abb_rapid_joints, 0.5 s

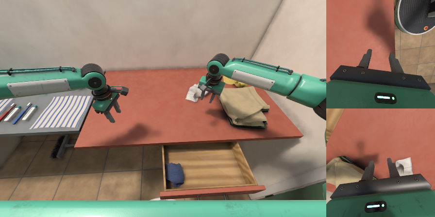R joints 84 42 -89 94 82 -87 -97, 638 -234 953, 6 -3 -100, 51 86 0, 37. L joints 100 52 -106 117 94 -75 -42, 511 219 973, -1 -9 -100, -97 25 -1, 49. Torso joints 653. Base. Head 0 48. Camera 134 0 1442, 67 0 -75, 0 -100 0
T_ROB_R: MoveAbsJ [84.3,42.4,-89.2,94.1,81.7,-86.6,-97.0], vmax, fine, tool0;
T_ROB_R: g_MoveTo 36.6;
T_ROB_L: MoveAbsJ [99.5,52.1,-106.5,116.6,93.9,-75.2,-41.6], vmax, fine, tool0;
T_ROB_L: g_MoveTo 48.6;
Set_torso [652.7];
Set_base [0.0,0.0,0.0];
Set_head [-0.1,48.1];

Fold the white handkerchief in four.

T_ROB_R: MoveAbsJ [83.9,36.3,-89.3,85.3,80.1,-84.0,-115.5], vmax, fine, tool0;
T_ROB_R: g_MoveTo 40.6;
Set_base [0.1,0.0,0.0];
Set_head [-0.2,48.1];
